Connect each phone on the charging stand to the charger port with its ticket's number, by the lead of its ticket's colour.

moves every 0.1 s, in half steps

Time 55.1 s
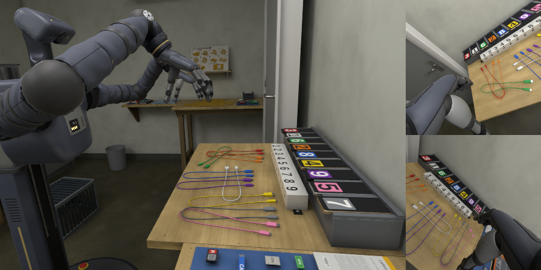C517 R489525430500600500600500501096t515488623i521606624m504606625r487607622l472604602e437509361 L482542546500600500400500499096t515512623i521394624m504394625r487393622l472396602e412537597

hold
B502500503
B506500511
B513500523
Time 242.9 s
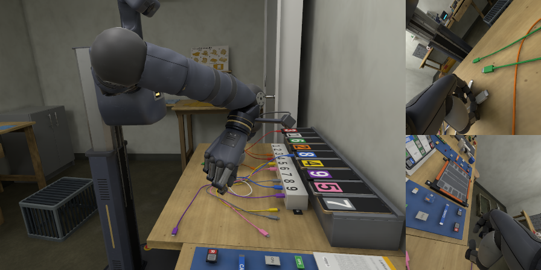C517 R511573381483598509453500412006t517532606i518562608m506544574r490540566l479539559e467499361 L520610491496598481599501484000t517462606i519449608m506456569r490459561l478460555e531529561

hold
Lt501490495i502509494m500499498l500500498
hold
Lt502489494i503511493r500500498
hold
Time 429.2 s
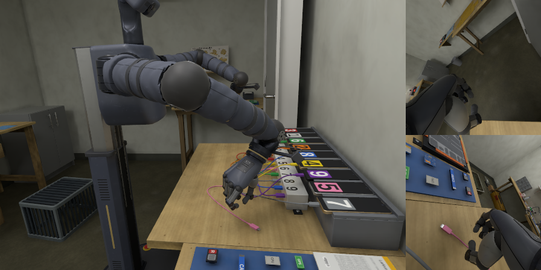C517 R522598405488598514422500437009t517530607i518564608m506544574r490540566l478539560e492513374 L534573589481598495526500403006t518468606i518438608m506456574r490460566l478461560e496497618

R514514485t501506498i501495498m500500498r500500498l501500498
R518528478t500502499i500498499m500500499r499500500l501500500
R520542475t500499501i500501501m500500501r500500501
R516540481m500500501l500500501
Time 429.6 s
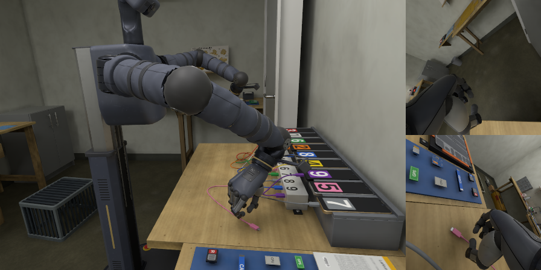C517 R525604401488598515422500437004t518533606i518561607m506543574r490540565l479539559e494516376 L534573589481598495526500403006t518468606i518438608m506456574r490460566l478461560e496497618

R508528491
R501520498
R500516500
R500510500
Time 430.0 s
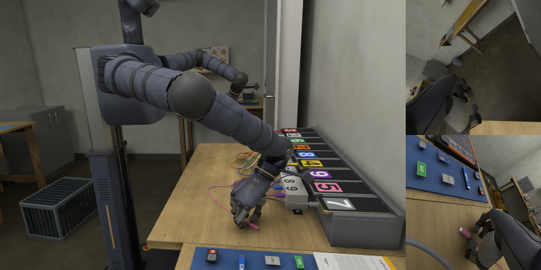C517 R526610400488598515422500437006t518532607i518563608m506543574r490540566l479539560e495519377 L534573589481598495526500403006t518468606i518438608m506456574r490460566l478461560e496497618

hold
hold
Rt500505500i500495500
hold
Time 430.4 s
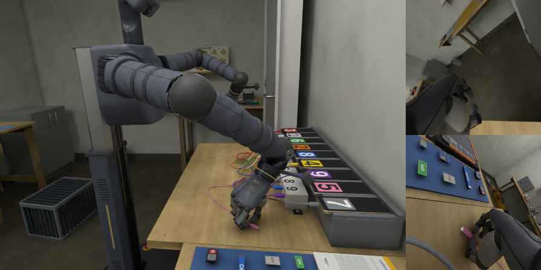C517 R526610400488598514422500437005t518533607i518561608m506543574r490540566l479539560e495519378 L534573589481598495526500403006t518468606i518438608m506456574r490460566l478461560e496497618

Ri500495500
Ri501495500
Ri501495500
Rt500501500i501495500
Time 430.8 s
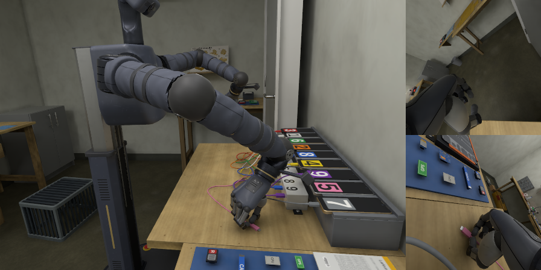C517 R526610400488598514422500437000t518537607i519554608m506543574r490540566l479539560e495519378 L534573589481598495526500403006t518468606i518438608m506456574r490460566l478461560e496497618

Rt500503500i500496500
hold
Rt500500499i500499499
Rt500503497i501496497m500500499r500500499l500500499
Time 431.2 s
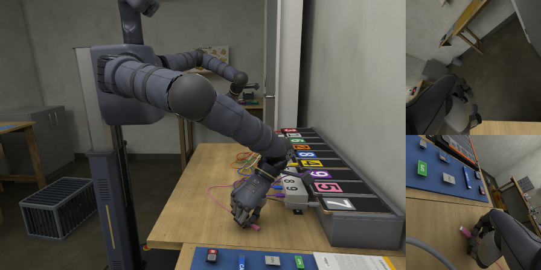C517 R526610400488598514422500437000t517538607i519552608m506543574r490540566l479539560e495519378 L534573589481598495526500403006t518468606i518438608m506456574r490460566l478461560e496497618

Rt500504497i501495497m500500498r500500498l500500498
Rt501505498r500500498
Ri501494497m500500498r500500498l501501498
Rt501506497m500500497r500501498l501501498
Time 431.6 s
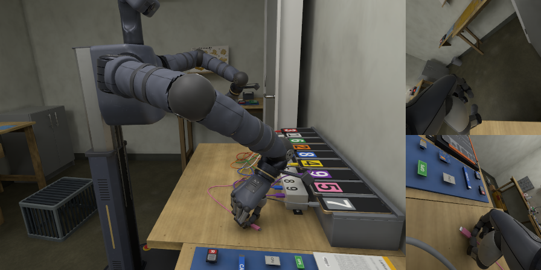C517 R526610400488598514422500437000t517537607i519552608m506543571r490540563l479540557e495519378 L534573589481598495526500403006t518468606i518438608m506456574r490460566l478461560e496497618

Rt501507496i501493496r500500497l500501498
Rt501508496m500500497r500500497l500500498
Ri502492495r500501498l500500498
Rt501509495m500501498r500501498
hold
Rt501510494i502491494m500500498l500501499
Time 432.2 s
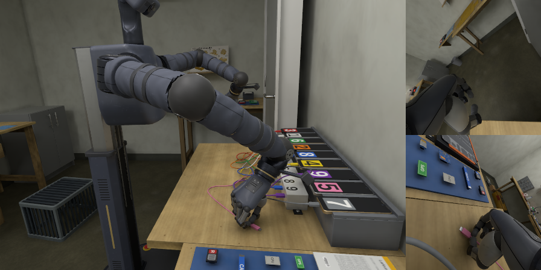C517 R526610400488598514422500437000t517537607i519551608m506544567r490541560l479540554e495519378 L534573589481598495526500403006t518468606i518438608m506456574r490460566l478461560e496497618

Rt501511494i502490493m500500498r499501499
hold
Rt501512493i502489492m500500499r500501498l500500499
R500496500
